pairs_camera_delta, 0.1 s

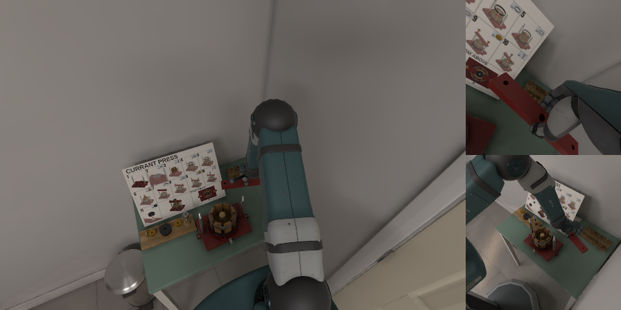R 57 122 1055, 6 71 70, -15 -68 71, 31, tips 15 24 124, 21 69 125, 4 70 125. Base. Camera 1014, 0 -69 -72

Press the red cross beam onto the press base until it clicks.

position x=-28 y=+2 z=-41 rotation rx=-0.6 ry=-2.1 rz=-2.2 grip=-15 thumb thumb_x=+2 thumb_y=+24 thumb_z=-7 index index_x=-1 index_y=-15 index_z=-4 middle middle_x=+0 middle_y=-8 middle_z=-3
